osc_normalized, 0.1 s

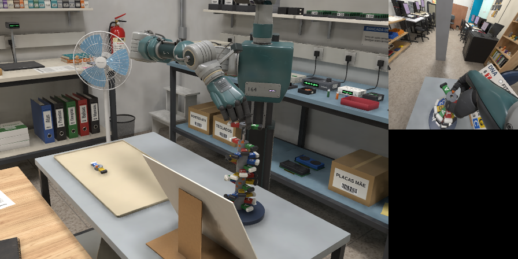R 575 4 1128, -22 36 -91, 84 55 1, 13, tips 16 27 124, 15 66 125, 7 45 63, -10 43 56, -22 42 51. Base. Camera 1581 106 1457, -92 -22 -33, -24 97 2

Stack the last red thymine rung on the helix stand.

[-0.002, -0.002, -0.009, 0.000, 0.000, 0.000, 1.00, 0.000, 0.000, 0.000, 0.000, 0.000, 0.000, 0.000, 0.000, 0.000, 0.000, 0.000, 0.000, 0.000, 0.000, 0.000, 0.000, 0.000, 0.000]
